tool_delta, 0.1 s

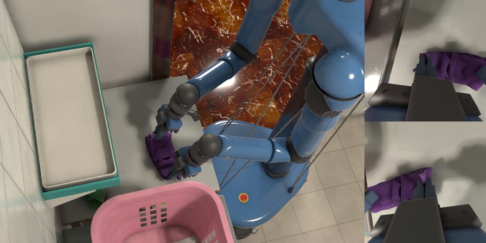R 16 1606 736, -41 87 -27, -32 14 94, 7. L 72 1606 591, -46 88 -10, -35 -7 93, 4. Base. Camera 2514, 6 90 44, 100 -6 0

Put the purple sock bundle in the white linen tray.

R504499493500500500498 L504501493500500500498 B500500500
